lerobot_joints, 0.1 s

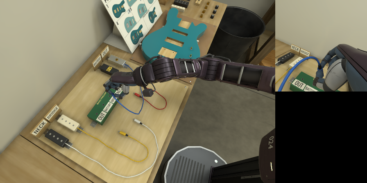R joints 49 27 -42 106 27 -69 60, 596 -31 160, 29 43 -85, 95 -6 30, 2, tips 15 28 90, 16 48 91, 5 38 53, -8 36 47, -18 35 43. Torso joints 711. Base. Camera 414 196 656, 18 -48 -86, -93 -38 1
{"j1.pos": 48.6, "j2.pos": 27.0, "j3.pos": -41.7, "j4.pos": 106.4, "j5.pos": 26.6, "j6.pos": -68.9, "j7.pos": 60.0, "grip.pos": 3, "thumb_x.pos": 14.9, "thumb_y.pos": 28.0, "thumb_z.pos": 90.1, "index_x.pos": 15.6, "index_y.pos": 48.4, "index_z.pos": 91.4, "middle_x.pos": 5.2, "middle_y.pos": 37.7, "middle_z.pos": 53.0, "ring_x.pos": -8.1, "ring_y.pos": 35.7, "ring_z.pos": 47.0, "little_x.pos": -18.2, "little_y.pos": 34.8, "little_z.pos": 42.8, "t1.pos": 711.0, "forward.pos": 0.0, "left.pos": 0.0, "turn_left.pos": 0.0}

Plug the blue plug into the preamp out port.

{"j1.pos": 46.8, "j2.pos": 18.2, "j3.pos": -38.2, "j4.pos": 95.0, "j5.pos": 20.4, "j6.pos": -66.4, "j7.pos": 70.7, "grip.pos": 0, "thumb_x.pos": 15.9, "thumb_y.pos": 38.0, "thumb_z.pos": 85.1, "index_x.pos": 17.6, "index_y.pos": 39.4, "index_z.pos": 86.4, "middle_x.pos": 5.2, "middle_y.pos": 37.5, "middle_z.pos": 53.2, "ring_x.pos": -8.2, "ring_y.pos": 35.3, "ring_z.pos": 47.4, "little_x.pos": -17.7, "little_y.pos": 34.1, "little_z.pos": 43.4, "t1.pos": 711.0, "forward.pos": 0.0, "left.pos": 0.0, "turn_left.pos": 0.0}
